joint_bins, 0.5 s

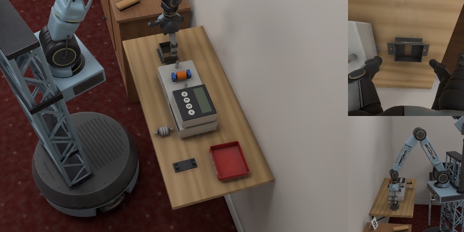R joints 13 24 6 128 -6 28 -71, 554 -64 897, 0 -1 -100, 36 93 -1, 127, tips 0 -76 176, 30 124 157, 0 74 179, -30 122 159. Torso joints 483. Camera -233 -1074 2230, 35 42 -84, 80 -60 3

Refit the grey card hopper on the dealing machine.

125 131 128 129 127 124 131 215 128 128 128 128 128 128 128 128 128 128 128 128 128
